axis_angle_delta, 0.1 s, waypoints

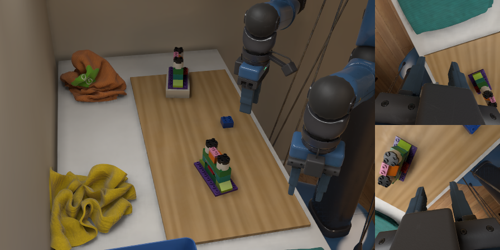R 316 114 183, 1 0 -100, -62 -78 -1, 43. L 301 422 181, 0 -1 -100, 87 -50 0, 43. Base. Camera 693 989 825, -19 -77 -61, -98 22 4

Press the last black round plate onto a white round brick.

right position: -1.4 -1.9 0.0; rotation: -0.04 0.07 1.00 6.5; gripper: 4.3
left position: 0.1 0.0 0.0; rotation: 0.23 0.09 0.97 0.2
base: 0.0 0.0 0.0
